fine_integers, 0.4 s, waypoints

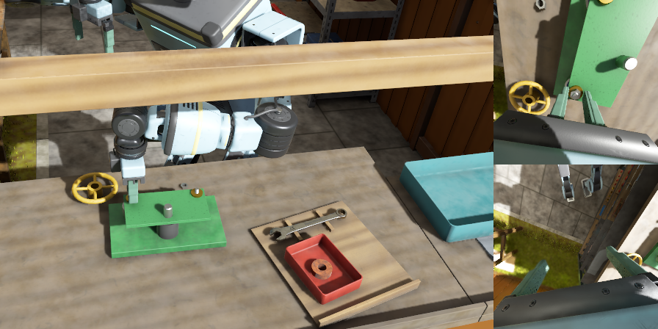R 347 -112 1124, 0 0 -100, 0 100 0, 110. L 558 260 966, 0 -1 -100, 60 80 0, 27. Base. Camera 1190 994 1848, -64 -44 -63, -62 78 10
34743,-11165,112384,3,-31382,-30,11000,55843,25966,96591,9838,29771,-78,2726,0,0,0

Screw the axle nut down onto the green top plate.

34729,-11180,112409,3,-31382,-29,11000,55840,25962,96591,1990,31280,-43,2726,-16,-9,-1
